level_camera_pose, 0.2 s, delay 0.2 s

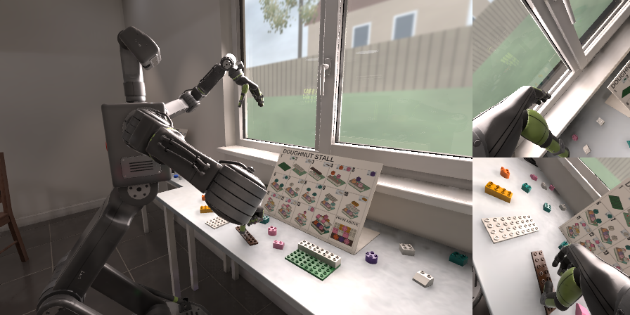R 25 451 796, 1 100 0, 38 0 92, 18, tips 17 23 106, 17 70 107, 6 44 74, -10 40 66, -21 39 60. L 71 18 1227, 0 100 0, -93 0 -36, 96, tips 15 12 123, 21 -106 124, 4 -106 125, -13 -107 122, -28 -104 102. Base. Camera 1234, -1 22 97, 100 3 0
R506613449501600500538500592018t500500500i500500500m500500500r500500500l500500500 L518504557500600500407500464096t500500500i500500500m500500500r500500500l500500500 B500500500

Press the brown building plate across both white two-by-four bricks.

R506616449500600499538501593018i500501500m500500499l500499500
